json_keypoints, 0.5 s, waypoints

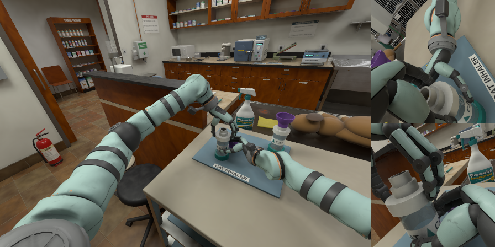R 591 219 61, -15 91 -38, 98 19 7, 40, tips 13 10 105, 18 63 105, 4 62 104. L 586 224 113, 0 0 -100, -26 96 0, 51, tips 15 -8 105, 17 -72 105, 3 -71 106. Base. Camera 136 54 449, 69 52 -51, 57 -82 -7
{"right": {"points": [609.7, 109.0, 105.9, 562.1, 213.0, 58.8, 620.5, 224.4, 62.7], "thumb": [13.4, 9.9, 104.6], "index": [17.8, 62.5, 104.8], "middle": [4.5, 61.7, 104.2]}, "left": {"points": [585.5, 224.2, 233.4, 576.6, 258.4, 113.3, 595.3, 189.9, 113.5], "thumb": [14.8, -7.7, 104.6], "index": [17.1, -71.8, 105.5], "middle": [2.5, -70.9, 105.5]}, "base": [0.0, 0.0, 0.000]}

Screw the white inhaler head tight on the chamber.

{"right": {"points": [608.8, 110.5, 106.5, 568.0, 214.9, 58.2, 611.6, 223.7, 61.0], "thumb": [12.8, 37.2, 98.5], "index": [16.8, 47.5, 102.0], "middle": [4.6, 56.4, 103.4]}, "left": {"points": [585.8, 224.0, 232.5, 574.2, 268.7, 112.7, 598.2, 180.2, 112.4], "thumb": [14.1, 5.3, 104.6], "index": [17.0, -83.9, 105.5], "middle": [2.9, -83.0, 105.5]}, "base": [-0.1, -0.1, 0.000]}
